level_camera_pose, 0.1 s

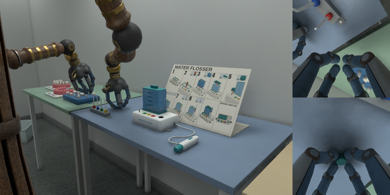R -166 342 1272, 7 97 23, -29 -20 94, 28, tips 0 -23 179, 24 0 180, 0 25 179, -25 0 179. L -352 251 1294, 24 90 37, -66 43 -62, 16, tips 0 18 178, 18 0 179, 0 -18 179, -18 0 179. Base. Camera 365, 0 23 97, 100 1 0
R459585568507597523471480594028t500500500i500500500m500500500r500500500 L412563573524590537434543438016t500500500i500500500m500500500r500500500 B500500500

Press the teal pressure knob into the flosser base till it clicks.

R458586568507597523471480594025t500502499i495500498m500496498r505500497 Li501500500m500499500
